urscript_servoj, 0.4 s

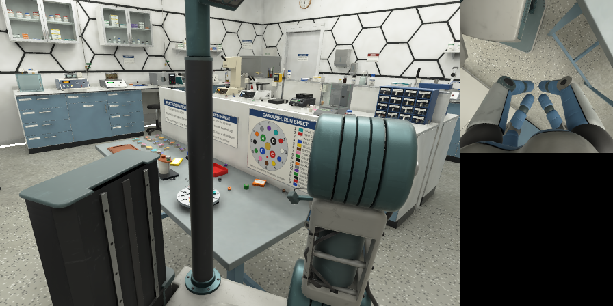R joints -18 -73 -19 129 1 70 25, 219 279 983, 0 0 -100, 42 91 0, 20, tips 0 -20 157, 20 0 157, 0 20 157, -20 0 157. Torso joints 536. Base. Camera 192 -306 1407, -35 88 -33, 93 37 2
servoj([-0.3055, -1.2700, -0.3362, 2.2513, 0.0113, 1.2259, 0.4318])
rq_move(223)
set_thumb([0.000, -0.020, 0.157])
set_index([0.020, 0.000, 0.157])
set_middle([0.000, 0.020, 0.157])
set_ring([-0.020, 0.000, 0.157])
set_torso([0.536])
set_base([0.000, 0.000, 0.0000])

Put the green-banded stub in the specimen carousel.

servoj([-0.3067, -1.2701, -0.3355, 2.2508, 0.0115, 1.2261, 0.4330])
rq_move(222)
set_middle([0.000, 0.019, 0.157])
set_ring([-0.019, 0.000, 0.157])
set_base([0.125, 0.015, 0.2468])
